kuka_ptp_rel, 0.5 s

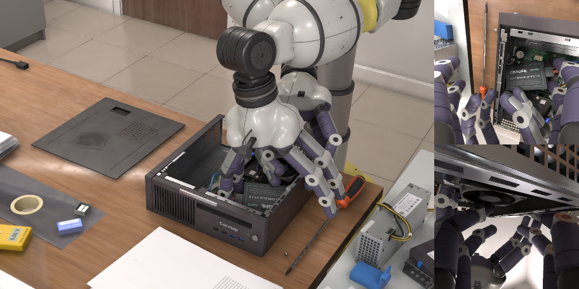R joints 87 -13 -111 63 31 -41 -9, 902 372 106, 73 46 -50, -56 83 -6, 50, tips 29 -38 235, 29 38 235, -29 38 235, -29 -37 234. L joints 85 7 -81 22 -111 99 -63, 950 372 75, -13 23 -96, 21 -94 -26, 202, tips 30 115 235, 29 -115 234, -29 -115 235, -29 115 235. Torso joints 590. Camera 1924 924 930, -67 -50 -55, -61 79 2

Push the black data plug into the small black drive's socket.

R: PTP_REL {A1 0.00, A2 0.25, A3 0.04, A4 0.23, A5 -0.12, A6 0.01, A7 0.06}
R: GRIP(51.1)
R: SET_index({index_x 0.0, index_y 0.3, index_z -1.0})
L: PTP_REL {A1 -0.05, A2 -0.26, A3 -0.30, A4 -0.43, A5 -0.24, A6 0.03, A7 -0.13}
L: GRIP(190.7)
L: SET_thumb({thumb_x -0.6, thumb_y -1.5, thumb_z 0.9})
